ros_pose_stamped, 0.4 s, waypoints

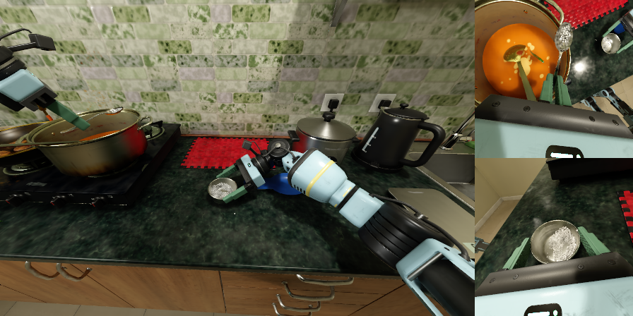R 575 62 41, -29 84 -46, 95 33 -1, 91. L 556 390 262, 36 -24 -90, -61 -79 -3, 7. Camera 219 4 414, 81 3 -58, 4 -100 0
right_pose: {position: {x: 0.5753, y: 0.0618, z: 0.0414}, orientation: {x: -0.498, y: -0.694, z: -0.297, w: 0.426}}
right_gripper: {position: 0.0907}
left_pose: {position: {x: 0.5561, y: 0.3896, z: 0.2621}, orientation: {x: 0.923, y: -0.316, z: 0.214, w: 0.056}}
left_gripper: {position: 0.0068}

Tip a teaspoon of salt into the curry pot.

right_pose: {position: {x: 0.5753, y: 0.0618, z: 0.0416}, orientation: {x: -0.498, y: -0.694, z: -0.297, w: 0.426}}
right_gripper: {position: 0.0847}
left_pose: {position: {x: 0.5667, y: 0.4453, z: 0.2695}, orientation: {x: 0.914, y: -0.360, z: 0.189, w: 0.001}}
left_gripper: {position: 0.0041}
